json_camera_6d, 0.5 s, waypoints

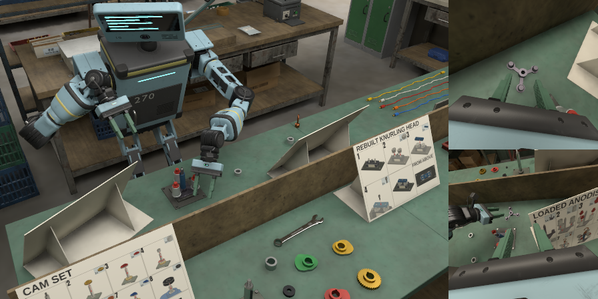R -337 -57 1396, 48 88 1, -73 41 -54, 42. L -80 164 1490, -17 98 -10, -97 -15 18, 46. Base. Camera 1130, 0 -80 -60
{"right": {"position": [-0.337, -0.057, 1.396], "rotation": [0.480, -0.256, -0.839, -0.734, 0.407, -0.544], "gripper": 0.042}, "left": {"position": [-0.080, 0.164, 1.490], "rotation": [-0.163, -0.126, -0.978, -0.971, -0.154, 0.182], "gripper": 0.046}, "base": [0.000, 0.000, 0.000]}

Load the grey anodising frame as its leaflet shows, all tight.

{"right": {"position": [-0.337, -0.057, 1.397], "rotation": [0.479, -0.257, -0.839, -0.734, 0.406, -0.544], "gripper": 0.042}, "left": {"position": [-0.093, 0.232, 1.499], "rotation": [-0.111, -0.131, -0.985, -0.987, -0.102, 0.125], "gripper": 0.046}, "base": [0.000, 0.000, 0.000]}
